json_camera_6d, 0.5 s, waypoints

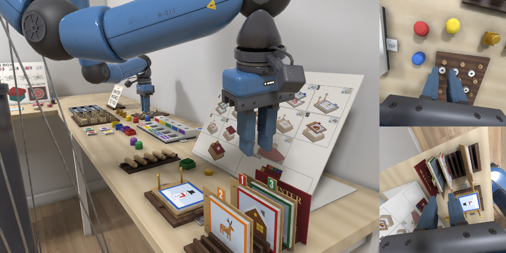R 106 27 446, 7 89 44, -93 22 -30, 24. L -217 -85 1368, 2 97 26, -52 -21 83, 20. Base. Camera 317, -2 -97 -26
{"right": {"position": [0.106, 0.027, 0.446], "rotation": [0.362, 0.391, -0.846, -0.930, 0.216, -0.298], "gripper": 0.024}, "left": {"position": [-0.217, -0.085, 1.368], "rotation": [-0.855, 0.149, -0.498, -0.519, -0.214, 0.827], "gripper": 0.020}, "base": [0.000, 0.000, 0.000]}

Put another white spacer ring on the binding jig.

{"right": {"position": [0.106, 0.027, 0.446], "rotation": [0.362, 0.391, -0.846, -0.930, 0.216, -0.298], "gripper": 0.024}, "left": {"position": [-0.215, -0.060, 1.375], "rotation": [-0.855, 0.148, -0.496, -0.518, -0.216, 0.828], "gripper": 0.020}, "base": [0.000, 0.000, 0.000]}
